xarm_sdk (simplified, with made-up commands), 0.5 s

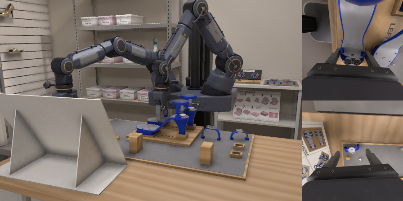R 675 -352 884, 0 0 -100, -99 -12 0, 82. L 382 -46 856, -1 0 -100, 100 0 -1, 78. Base. Camera 1524 409 1199, -89 -40 -22, -40 91 -2
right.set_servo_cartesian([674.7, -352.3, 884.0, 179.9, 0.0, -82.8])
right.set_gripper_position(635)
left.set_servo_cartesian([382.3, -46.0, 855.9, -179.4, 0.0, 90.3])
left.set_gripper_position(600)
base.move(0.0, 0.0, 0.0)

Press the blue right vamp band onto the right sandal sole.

right.set_servo_cartesian([674.6, -352.1, 884.1, 179.9, -0.1, -82.9])
left.set_servo_cartesian([381.5, -46.3, 843.8, -179.4, 0.1, 90.3])
left.set_gripper_position(527)
base.move(0.1, -0.2, 0.0)
